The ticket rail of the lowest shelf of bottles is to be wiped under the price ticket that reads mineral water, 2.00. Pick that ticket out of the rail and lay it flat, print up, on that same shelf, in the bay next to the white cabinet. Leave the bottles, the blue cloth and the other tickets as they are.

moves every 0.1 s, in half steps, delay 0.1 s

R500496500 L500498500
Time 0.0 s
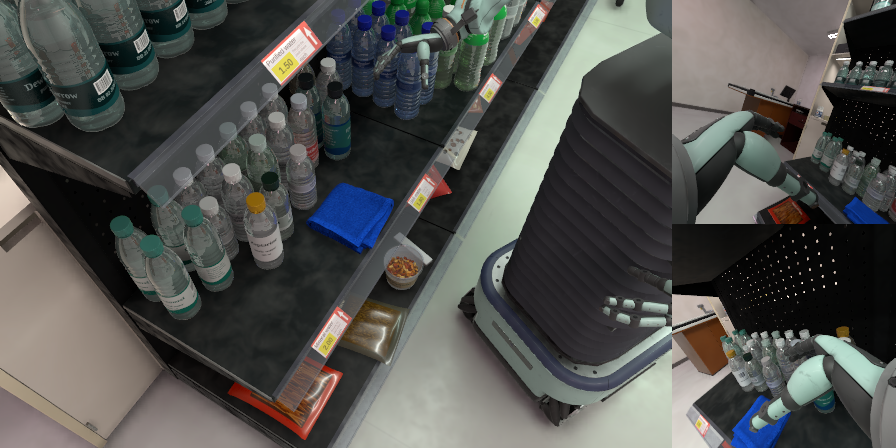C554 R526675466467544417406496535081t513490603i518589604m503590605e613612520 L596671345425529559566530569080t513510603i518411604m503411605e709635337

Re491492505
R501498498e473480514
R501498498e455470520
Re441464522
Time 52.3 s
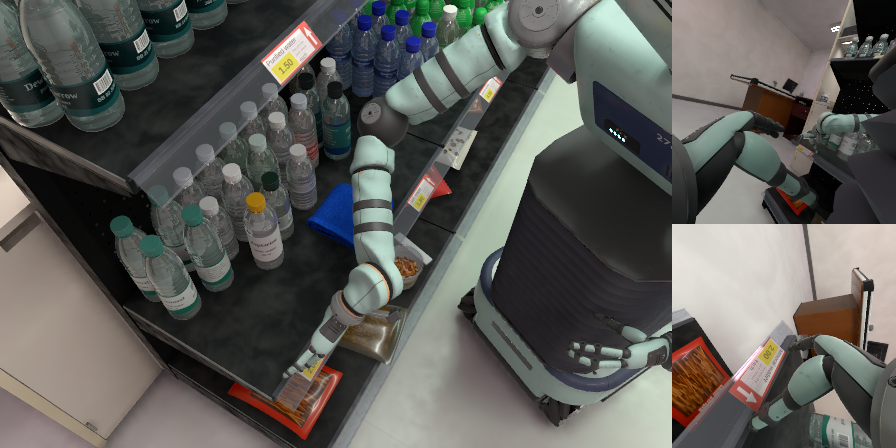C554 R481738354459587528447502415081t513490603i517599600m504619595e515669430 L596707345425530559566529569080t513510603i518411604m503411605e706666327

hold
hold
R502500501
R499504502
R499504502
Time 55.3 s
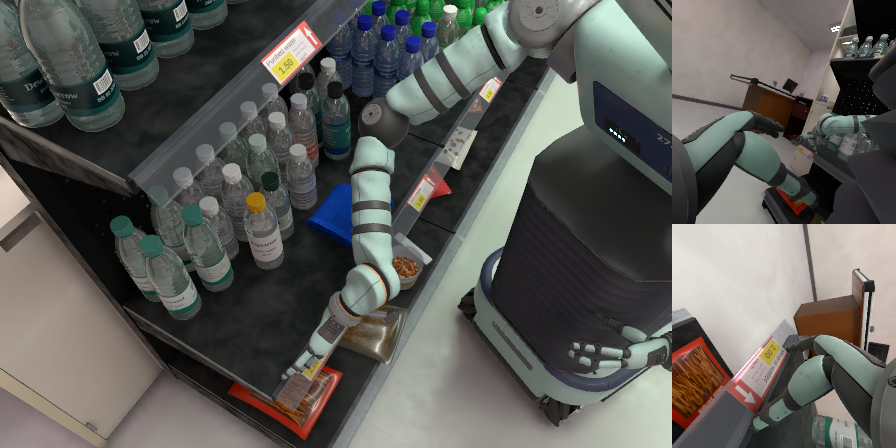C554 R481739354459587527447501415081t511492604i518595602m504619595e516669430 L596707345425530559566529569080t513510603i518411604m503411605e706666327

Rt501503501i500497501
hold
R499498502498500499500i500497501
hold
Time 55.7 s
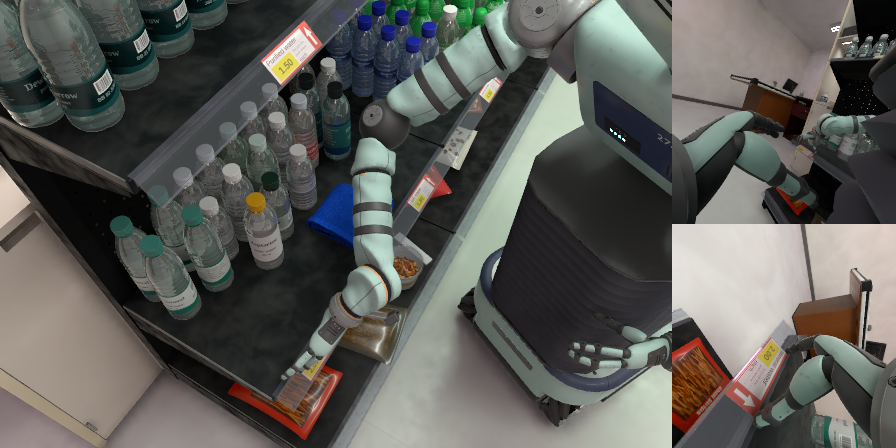C554 R481739353458587527446500416081t510493604i518593602m504619595e516670429 L596707345425530559566529569080t513510603i518411604m503411605e706666327

hold
Ri500497501
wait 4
Ri501497501
hold
hold
Ri499497501
hold
Ri498497501
hold
hold
R500498500503502500500i500497501
R498498496504502498500i501497501
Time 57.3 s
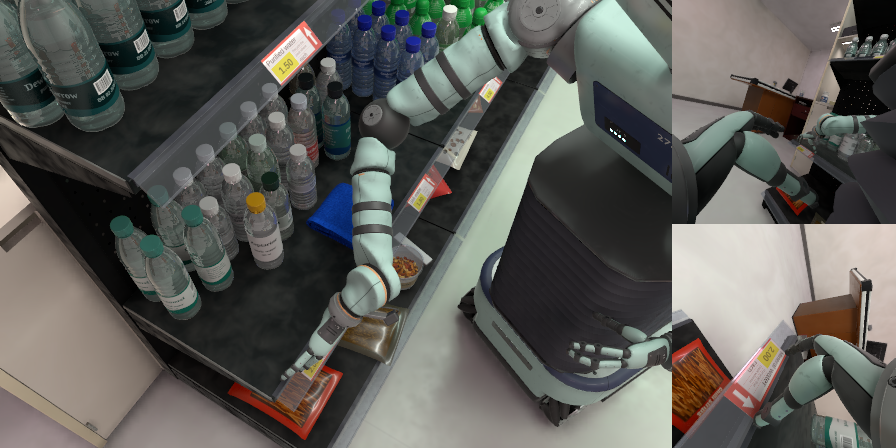C554 R481739353459587526446500416081t510494604i517590603m504619595e516669429 L596707345425530559566529569080t513510603i518411604m503411605e706666327

R498496496505504497500i502497501
R498494496509508495500t500502500i503497501
R500496497509508495500i503497501
R502498501508504496500
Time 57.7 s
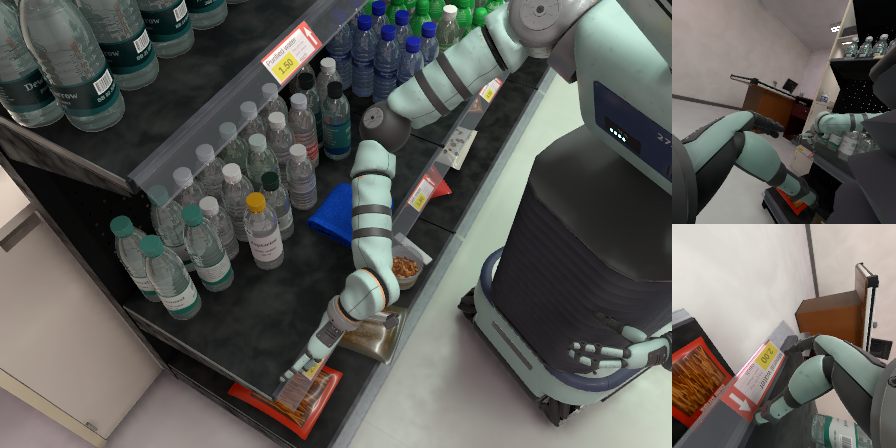C554 R480738352462587531444505417081t512496605i518588604m504619595e516669426 L596707345425530559566529569080t513510603i518411604m503411605e706666327

R502498504505502497500i502497501
R502500507i501497501
R504500511
R504498514i499497501
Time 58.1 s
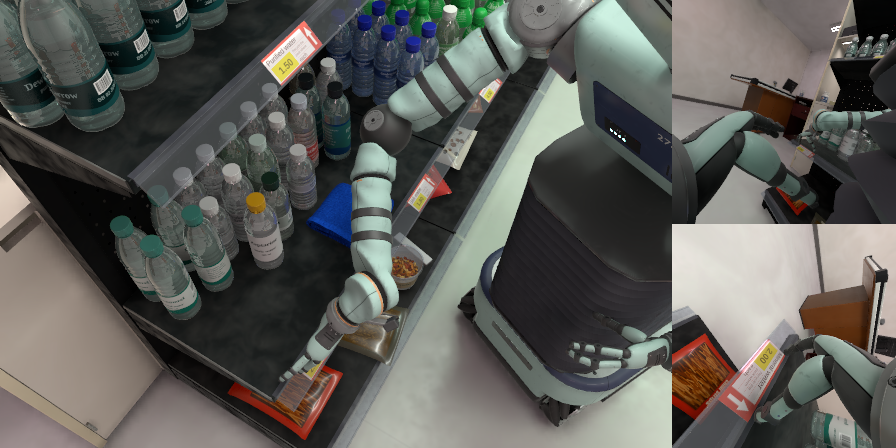C554 R481738352464587534442508419081t511497604i519589604m504619595e516669425 L596707345425530559566529569080t513510603i518411604m503411605e706666327

R503498515i498497501
R503498515i497497501
R503498515i497497501
R503498515i498497501
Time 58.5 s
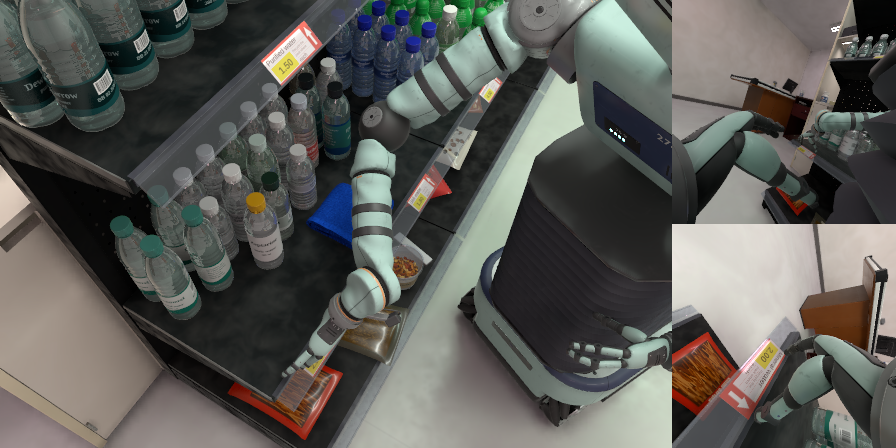C554 R482738355464587534443508419081t511497604i517590604m504619595e516669428 L596707345425530559566529569080t513510603i518411604m503411605e706666327

R502498514
R501498511i501497501
Ri503497501
Ri504497501
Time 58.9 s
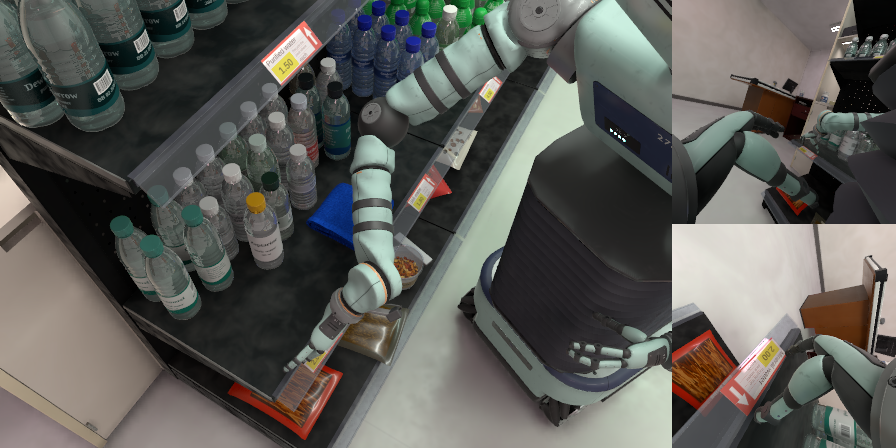C554 R482738357464587534443508419081t511497604i516590603m504619595e516669430 L596707345425530559566529569080t513510603i518411604m503411605e706666327

hold
Ri504497501
hold
R503498500e496494492
R504496498i502497501
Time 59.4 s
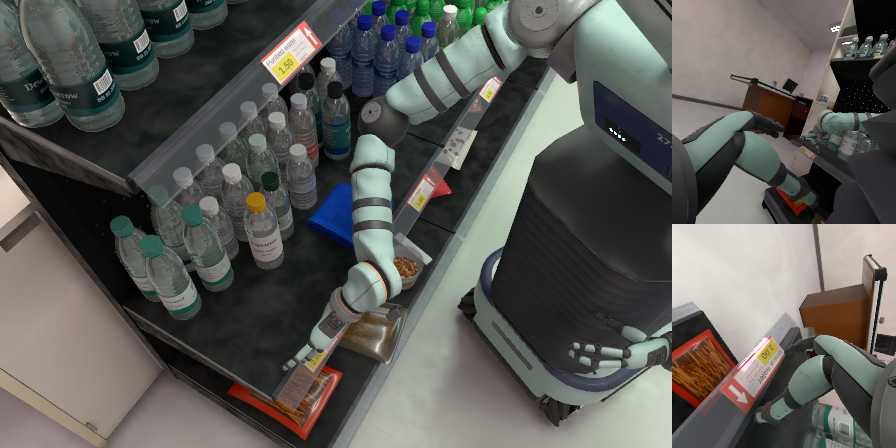C554 R482737357464587535442508419081t511497604i518590603m504619595e516669430 L596707345425530559566529569080t513510603i518411604m503411605e706666327

R501494496
R497494495i501497501
R495498496i498497501
R497500500i496497501
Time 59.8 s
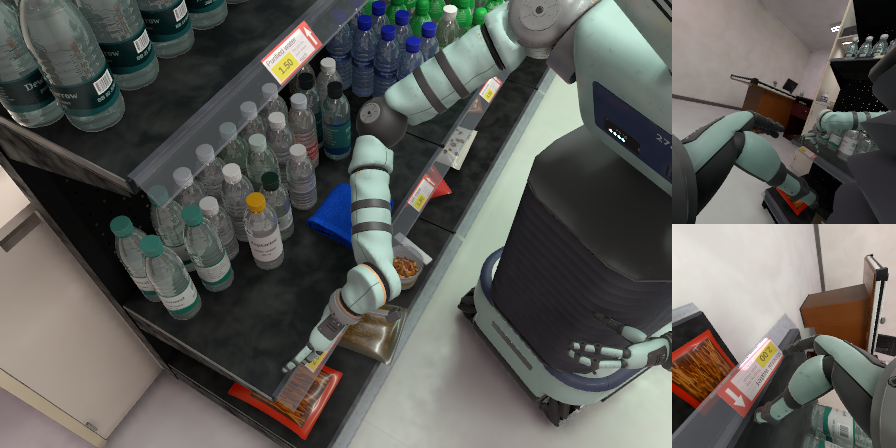C554 R482737356464587535442509419081t511497604i520586605m504619595e515668428 L596707345425530559566529569080t513510603i518411604m503411605e706666327

Ri496497501
Ri496497501
R501500506
R501500508i499499500
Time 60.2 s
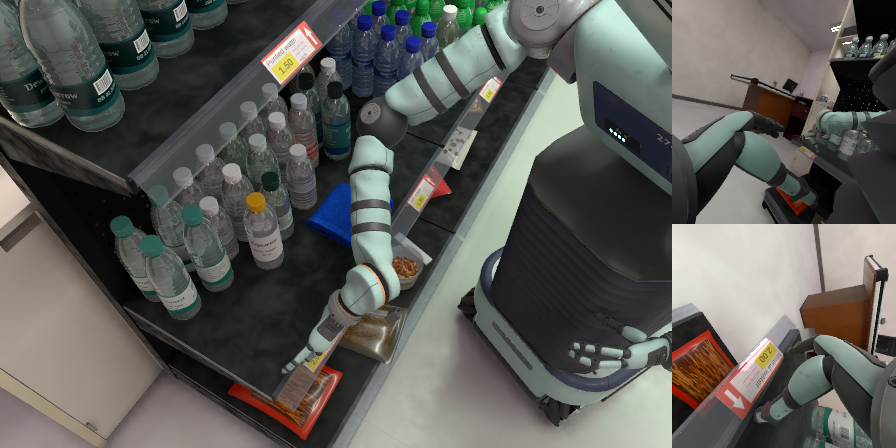C554 R482737356464587535443509419081t511497604i516586605m504619595e515668429 L596707345425530559566529569080t513510603i518411604m503411605e706666327

R500498513i501502499
R502496514i504504499
R503494515i504503499
R503492515i502501500
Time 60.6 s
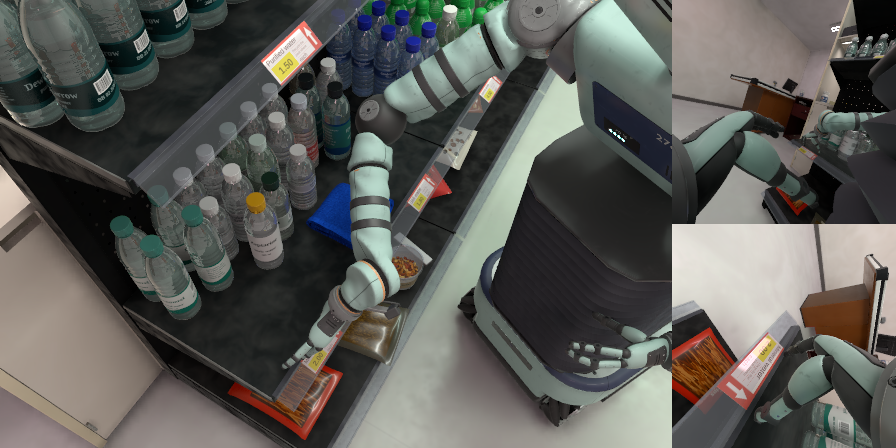C554 R482737358464587535442509419081t511497604i518588604m504619595e515668430 L596707345425530559566529569080t513510603i518411604m503411605e706666327

R502492514i500501500
R501494511i499500500
R502496507i499501499
Ri500503499
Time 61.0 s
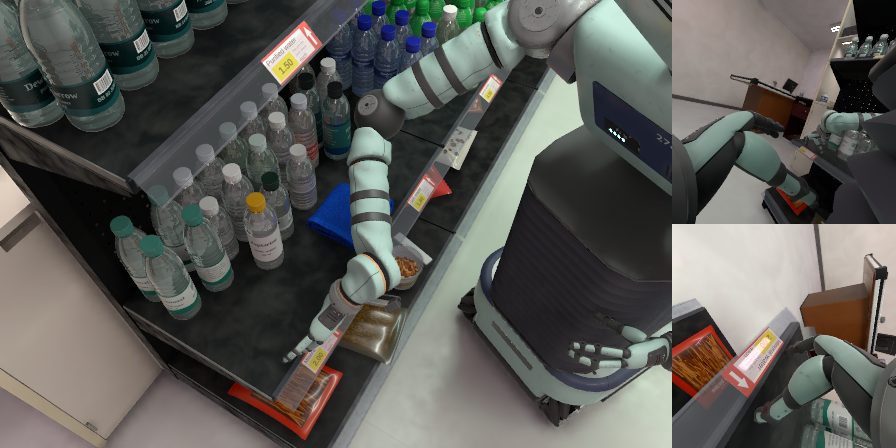C554 R482736361464587535442509419081t511497604i518588604m504619595e514668434 L596707345425530559566529569080t513510603i518411604m503411605e706666327

Ri500501500
Ri500499500
Rt497496499i500505498m500505496
Rt496490497i501505498m500506495
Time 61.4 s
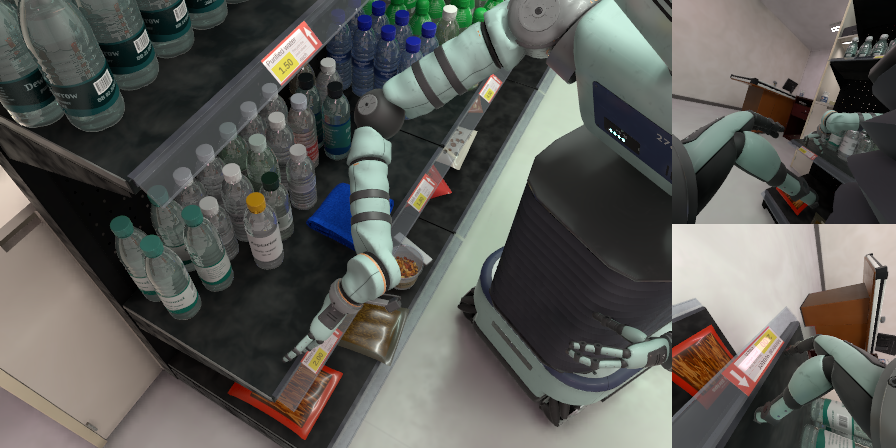C554 R482736361464587535442509419081t511496604i518590604m504620594e514668434 L596707345425530559566529569080t513510603i518411604m503411605e706666327

Rt497488496i501507497m500506495
Rt498489496i501504498m500504496
Rt499490496m500503497
Rm500503497
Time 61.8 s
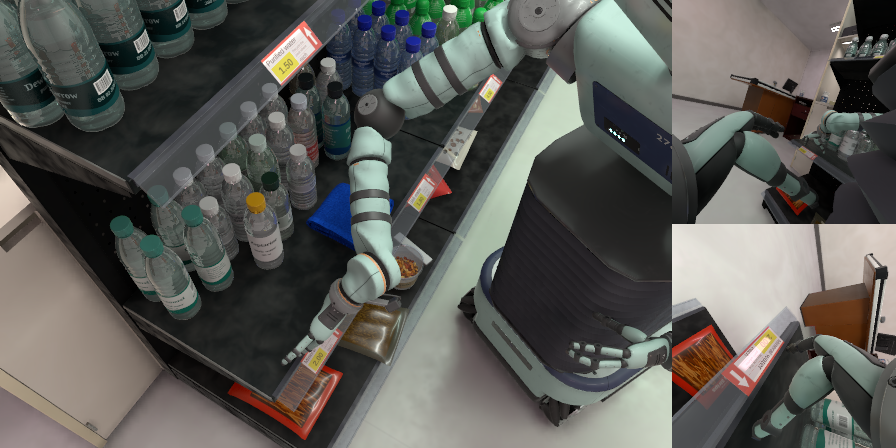C554 R482736361464587535442509419081t508485600i519596602m504626589e514668434 L596707345425530559566529569080t513510603i518411604m503411605e706666327

Rt499495498
Rt499496498i500503499
Rt499496498m500501499
Ri500503498
hold
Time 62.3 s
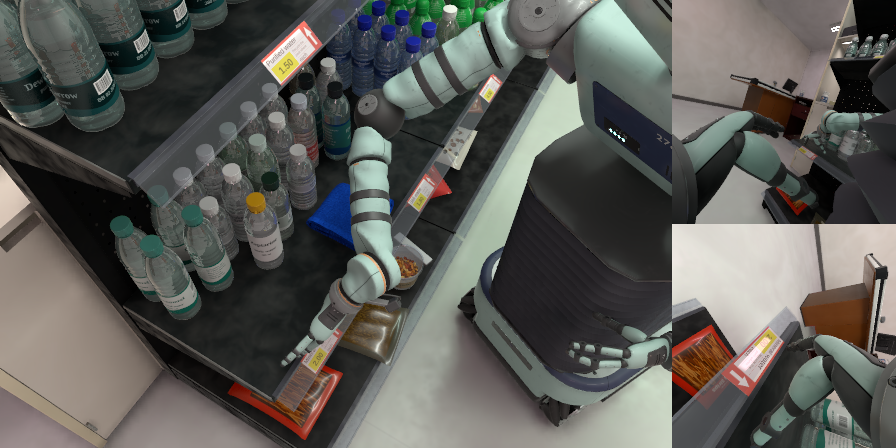C554 R482736361464587535442509419081t507480599i519598600m504628586e514668434 L596707345425530559566529569080t513510603i518411604m503411605e706666327

hold
R510496510i500499501
R520494523
R535490543i500499501
